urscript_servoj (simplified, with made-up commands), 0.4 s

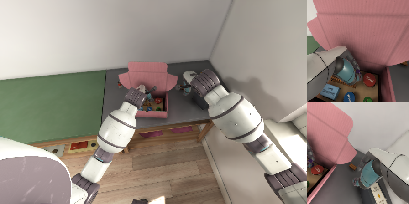R joints 42 28 -46 114 15 -78 42, 665 -32 153, 17 4 -98, 96 20 17, 15, tips 22 33 153, 23 83 154, 9 54 93. L joints 12 12 -11 115 -4 -74 68, 635 171 50, 31 -40 -86, -74 -67 4, 3, tips 21 -42 153, 24 -73 155, 9 -56 78. Torso joints 558. Base. Camera 115 18 710, 59 15 -79, 25 -97 0
right: servoj([0.7404, 0.4970, -0.7976, 1.9982, 0.2551, -1.3620, 0.7319])
right: rq_move(222)
right: set_thumb([0.022, 0.033, 0.153])
right: set_index([0.023, 0.083, 0.154])
right: set_middle([0.009, 0.054, 0.093])
left: servoj([0.2049, 0.2106, -0.1941, 2.0133, -0.0624, -1.2871, 1.1923])
left: rq_move(249)
left: set_thumb([0.021, -0.042, 0.153])
left: set_index([0.024, -0.073, 0.155])
left: set_middle([0.009, -0.056, 0.078])
set_torso([0.558])
set_base([0.000, 0.000, 0.0000])

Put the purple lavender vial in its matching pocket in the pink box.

right: set_middle([0.009, 0.055, 0.093])
left: servoj([0.2002, 0.2092, -0.1946, 2.0033, -0.0654, -1.2730, 1.1935])
left: rq_move(255)
left: set_thumb([0.022, -0.048, 0.151])
left: set_index([0.025, -0.068, 0.153])
set_base([0.000, 0.000, 0.0001])
